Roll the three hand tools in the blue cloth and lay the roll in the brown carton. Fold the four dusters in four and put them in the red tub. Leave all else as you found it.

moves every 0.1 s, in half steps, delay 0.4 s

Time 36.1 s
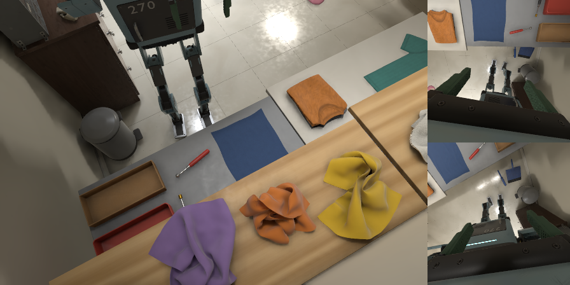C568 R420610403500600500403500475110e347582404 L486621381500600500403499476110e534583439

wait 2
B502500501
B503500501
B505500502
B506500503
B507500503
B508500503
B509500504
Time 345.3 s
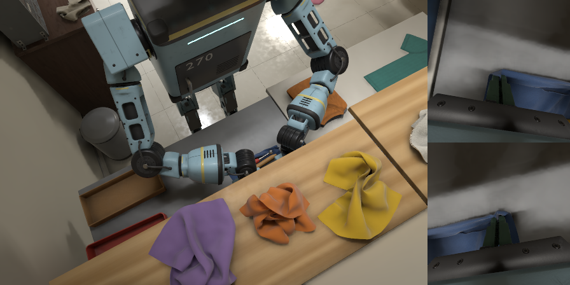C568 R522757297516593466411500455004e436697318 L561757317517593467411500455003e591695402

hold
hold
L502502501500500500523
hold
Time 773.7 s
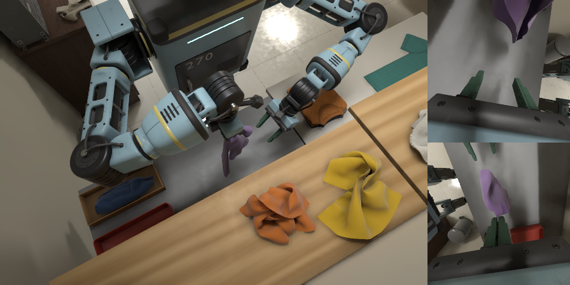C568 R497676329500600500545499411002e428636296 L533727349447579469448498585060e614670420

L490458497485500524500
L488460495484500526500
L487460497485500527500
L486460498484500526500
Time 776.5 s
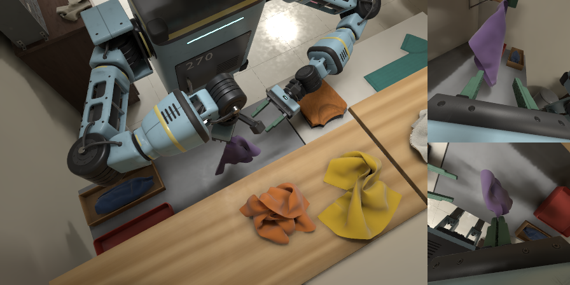C568 R499675326500600500468500405002e428633297 L526703348424528441439500579060e615672439

R501498496500528500500 L496500502499496502500
R500498497500530500500 L496498502497498503500
R501498498500530500500 L496498502497498503500e503488490
R503498497500528500500 L493498502499498502500e512466471
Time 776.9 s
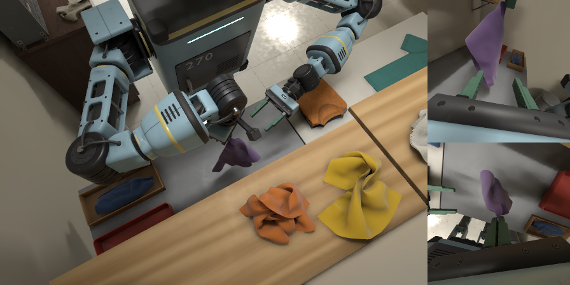C568 R499675326500600500450500413002e428632297 L526703348425526439437500578060e616671439

R501498496500528500500 L496498499499496502500e511460465
R501498496500530500500 L496500499499496502500e506472474
R501498498500530500500 L494498500499496502500e504484483
R501500498500528500500 L496500502499496502500e502494488
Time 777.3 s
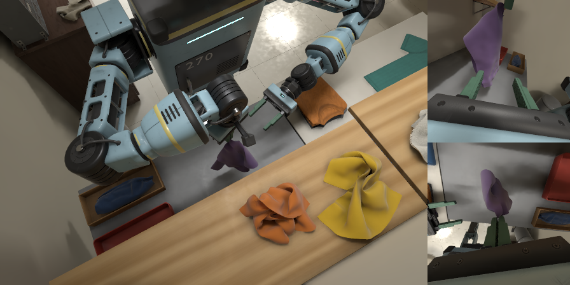C568 R499674325500600500430500429002e428632297 L525702349426523437435500576060e616669438

R503498497500528500500 L496500502499498502500e501498493
R503496497501530498500 L496498499499498502500e499498492
R501498498501530498500 L496498499497496503500e499500492
R500498497500528500500 L494500500e498502493
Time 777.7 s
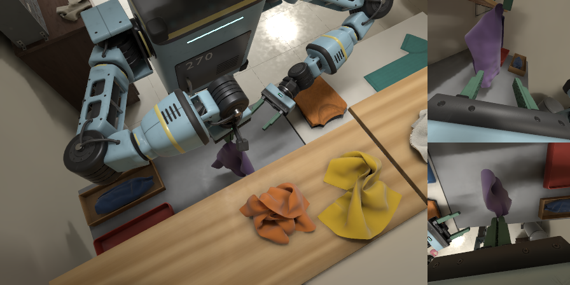C568 R500674324500600500416500446002e428630297 L523702349428522434433500574060e618663432

R501498496500528500500 L494498500499498502500e498502496
R503498497500530500500 L494496500499496502500e497506497
R503500497500530500500 L494500500499496502500e497510500
R501498496500528500500 L497500500497498503500e497508500
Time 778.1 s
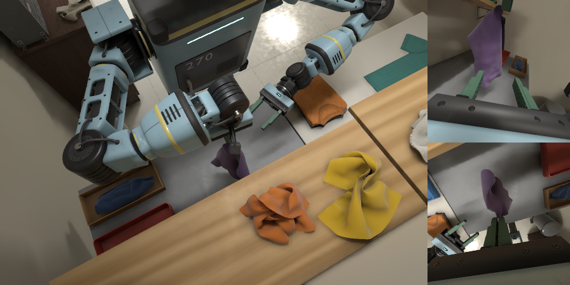C568 R500674324500600500406500467002e428630297 L522702349429520432431500572060e618663430

R501496496500528500500 L497498500497498503500e498504499
R501498498500530500500 L494498500499498502500e498506499
R501498498498530499500 L496498499499498502500e498506499
R503498497500528500500 L497498500499498502500
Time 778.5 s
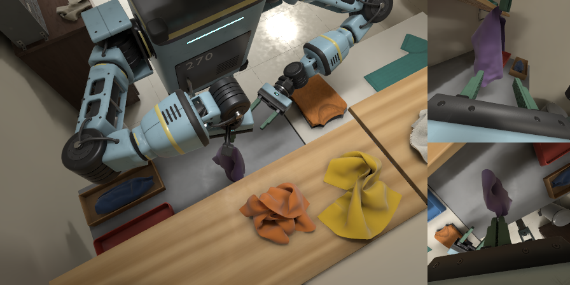C568 R500673323500600500401500488002e428629297 L521702349430518431429500571060e618664430

R501498496500528500500 L497500500499498502500
R503498497500530500500 L497498500497498503500
R503500497500530500500 L497498500497498503500
R503498497500528500500 L497498500497498500500
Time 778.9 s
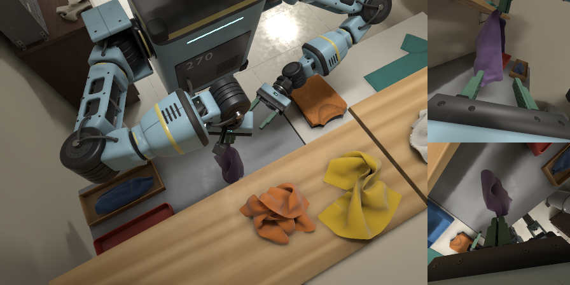C568 R501673322500600500400500508002e428628297 L521701349431516429428500570060e617665430

R501498496500528500500e497488503 L494498500497498500500
R501498496500530500500 L497500500499498502500
R501498498500530500500 L497500500499498502500
R501500498500528500500 L497500500497496503500
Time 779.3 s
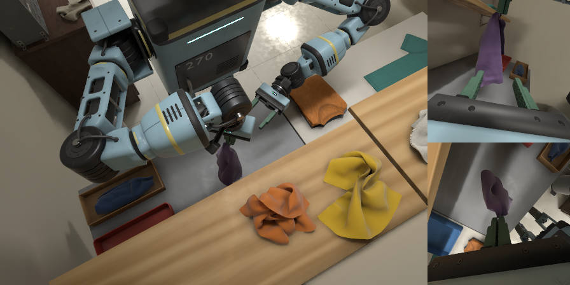C568 R501673321500600500406500533002e428627297 L520701349432514428427500569060e617666430

R503498497500528500500 L497498500
R501498496500530500500 L498498499499498502500
R501498496500530500500 L498498499499498502500
R501498496500528500500 L497498500499498502500
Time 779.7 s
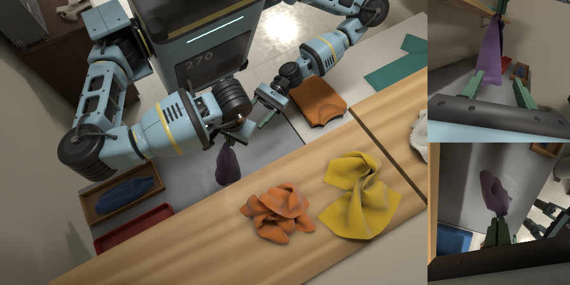C568 R501672321500600500415500553002e428625298 L519701349433512427426500567060e616667429

R503498497500526500500 L497498500497498503500
R501500498500516500500
R500500500500506500500
hold
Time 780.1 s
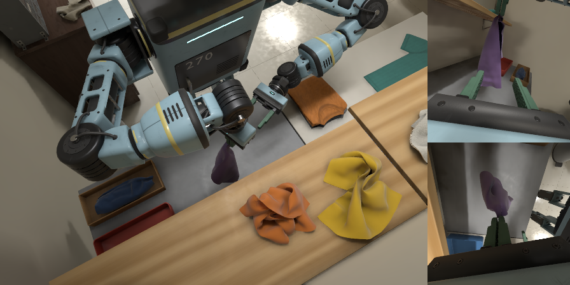C568 R502672320500600500429500571002e428624298 L519700349434510425425500566060e616668429

hold
hold
hold
hold
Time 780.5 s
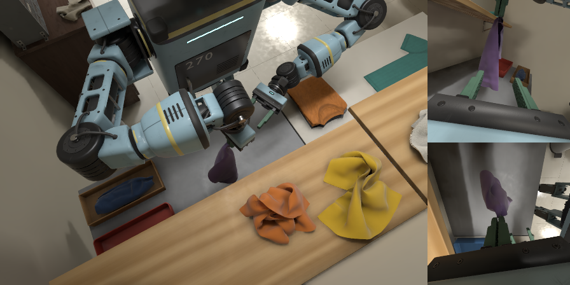C568 R502672320500600500437500578002e428624298 L518700349435508425424499565060e616669429

hold
hold
hold
hold
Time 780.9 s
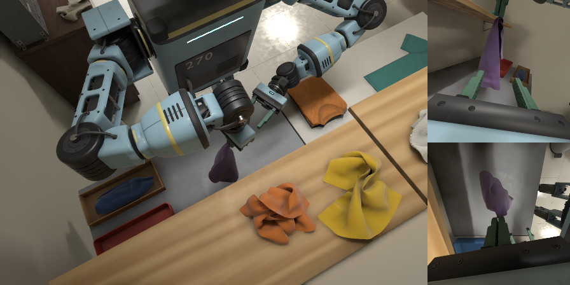C568 R502672320500600500437500577002e428624298 L518700349435508425424499565060e616669429

hold
hold
hold
hold
